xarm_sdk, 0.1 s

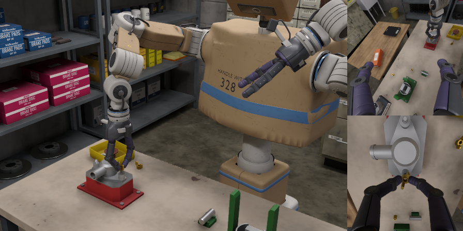R 465 -161 912, 1 1 -100, -99 -11 -1, 9, tips 0 -13 146, 0 13 146. L 379 190 1219, 58 -52 -62, -76 -62 -20, 126, tips 0 75 146, 0 -74 147. Base. Camera 1113 687 1526, -66 -64 -40, -70 71 1
right.set_servo_cartesian([465.2, -161.1, 912.3, -179.3, 0.5, -83.8])
right.set_gripper_position(62)
right.move_thumb(0.0, -13.1, 145.6)
right.move_index(0.0, 12.7, 146.0)
left.set_servo_cartesian([378.7, 190.4, 1218.8, -162.3, -49.1, -64.6])
left.set_gripper_position(850)
left.move_thumb(0.0, 74.6, 146.0)
left.move_index(0.0, -74.1, 146.5)
base.move(0.0, 0.0, 0.0)

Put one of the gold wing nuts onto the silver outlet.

right.set_servo_cartesian([464.6, -161.0, 906.0, -179.9, 0.5, -85.3])
right.set_gripper_position(0)
right.move_thumb(0.0, 2.5, 138.8)
right.move_index(0.0, -9.5, 134.7)
left.set_servo_cartesian([378.7, 190.3, 1218.8, -162.3, -49.1, -64.6])
base.move(0.1, 0.0, 0.0)
